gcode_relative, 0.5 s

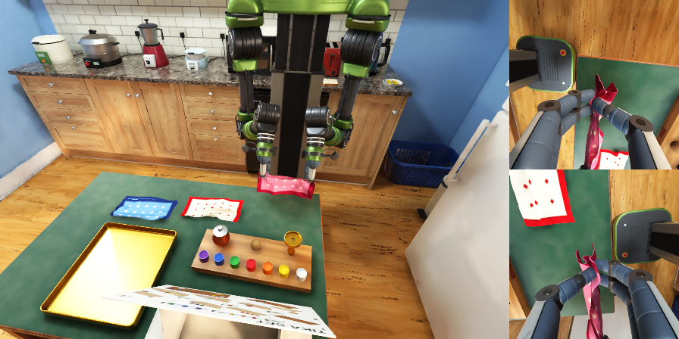R 418 -97 911, 0 0 -100, -100 1 0, 0, tips 0 -5 142, 12 8 144, -12 8 144. L 418 76 911, 0 0 -100, 100 1 0, 0, tips 0 5 141, 12 -7 145, -12 -7 144. Base. Camera 1145 -21 1534, -77 -12 -63, -15 99 0

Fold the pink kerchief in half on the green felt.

T1 G91 G1 X12.2 Y-1.4 Z-23.3
T2 G91 G1 X11.9 Y0.2 Z-23.7
